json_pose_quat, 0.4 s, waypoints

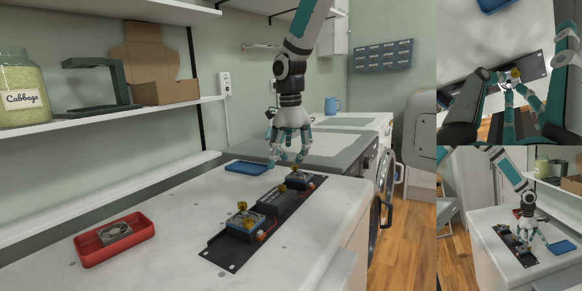R 569 88 87, 0 0 -100, -70 -72 0, 27, tips 0 -22 146, 106 -34 135, 12 17 146, -13 17 147, -106 -34 135. Base. Camera -27 470 313, 94 -25 -24, -29 -95 -11
{"arm": {"position": [0.569, 0.088, 0.087], "rotation": [0.001, 0.927, -0.376, 0.001], "gripper": 0.027, "thumb": [0.000, -0.022, 0.146], "index": [0.106, -0.034, 0.135], "middle": [0.012, 0.017, 0.146], "ring": [-0.013, 0.017, 0.147], "little": [-0.106, -0.034, 0.135]}, "base": [0.000, 0.000, 0.000]}

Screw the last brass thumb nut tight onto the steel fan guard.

{"arm": {"position": [0.552, 0.106, 0.088], "rotation": [0.002, 1.000, 0.017, 0.001], "gripper": 0.028, "index": [0.113, -0.036, 0.129], "middle": [0.013, 0.018, 0.147], "little": [-0.113, -0.036, 0.129]}}
